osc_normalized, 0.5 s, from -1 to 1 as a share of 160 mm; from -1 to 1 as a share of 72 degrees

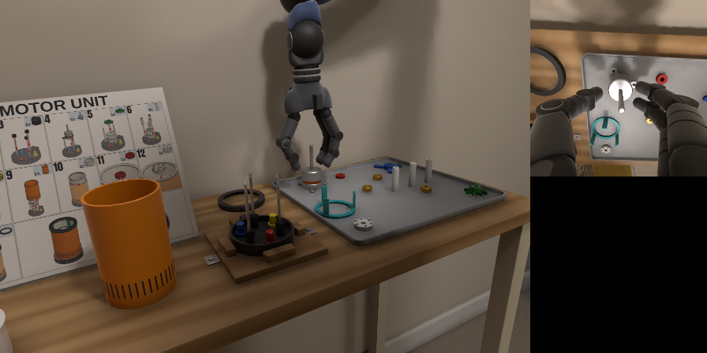R 647 -315 73, -1 0 -100, -37 -93 1, 52, tips 0 -38 176, 15 37 178, -15 37 178. Base. Camera 163 308 307, 68 -66 -32, -71 -70 -7

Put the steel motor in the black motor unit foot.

[-0.002, -0.001, -0.134, 0.000, 0.000, 0.000, 0.31, 0.000, 0.000, 0.000, 0.000, 0.000, 0.000, 0.000, 0.000, 0.000, 0.000, 0.000, 0.000]
